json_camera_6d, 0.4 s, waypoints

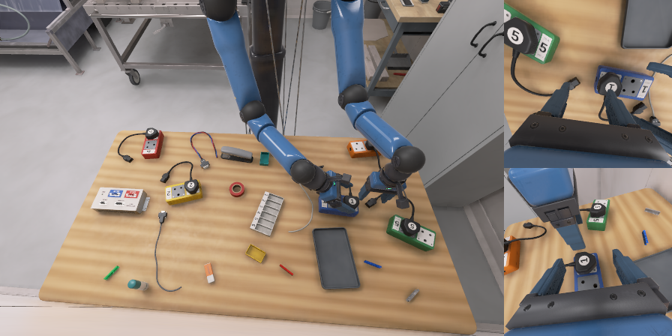R 338 103 788, 81 41 42, -16 84 -52, 88. L 425 102 794, 2 56 83, -99 -12 10, 66. Base. Camera 1701, -3 -53 -85
{"right": {"position": [0.338, 0.103, 0.788], "rotation": [0.564, -0.359, -0.744, -0.156, 0.838, -0.522], "gripper": 0.088}, "left": {"position": [0.425, 0.102, 0.794], "rotation": [-0.153, 0.821, -0.550, -0.988, -0.117, 0.100], "gripper": 0.066}, "base": [0.000, 0.000, 0.000]}

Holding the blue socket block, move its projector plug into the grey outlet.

{"right": {"position": [0.339, 0.104, 0.788], "rotation": [0.565, -0.358, -0.743, -0.156, 0.839, -0.522], "gripper": 0.088}, "left": {"position": [0.427, 0.104, 0.794], "rotation": [-0.153, 0.822, -0.549, -0.988, -0.118, 0.098], "gripper": 0.066}, "base": [-0.031, -0.044, 0.000]}
